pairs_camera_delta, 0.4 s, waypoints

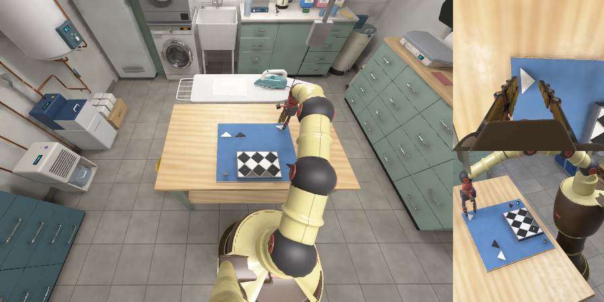R 399 -192 1120, 0 51 86, 8 86 -51, 49. Base. Camera 1809, 0 -51 -86

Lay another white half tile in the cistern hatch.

position x=+0 y=+13 z=+22 | base forward=+0 left=+0 turn_left=+0.0
